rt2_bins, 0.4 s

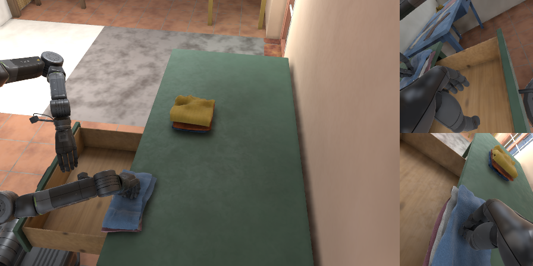R 623 -12 837, 0 -1 -100, 17 98 -1, 0, tips 13 49 121, 21 47 124, 3 49 125, -12 47 122, -28 49 110. L 334 123 819, -2 -12 -99, -41 91 -10, 62, tips 14 -8 124, 22 -85 127, 4 -84 126, -12 -84 122, -28 -86 109. Base. Camera 967 -752 1878, -7 73 -68, 99 12 2

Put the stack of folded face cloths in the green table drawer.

0 124 129 128 128 128 128 255 128 128 128 128 128 128 128 128 128 128 128 128 128 128 128 151 122 139 103 118 168 94 129 127 129 127 128 127 128 128 128 128 128 128 128 128 128 128 128 128
